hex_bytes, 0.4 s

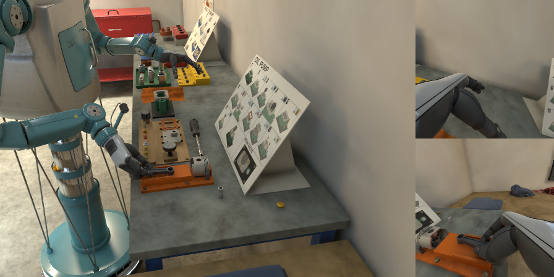R -173 544 761, 72 69 10, 13 1 -99, 3, tips 19 33 124, 16 58 125, 6 45 63. L -89 456 1330, 50 57 -65, -79 0 -62, 96, tips 15 12 123, 21 -106 124, 4 -106 125. Base. Camera 588, -1 50 86, 100 1 0

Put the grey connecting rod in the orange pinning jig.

9437DD955800800800FFF7DD7208757CE8CF877800800800800800800800800800000800800800800800800800800800800800800
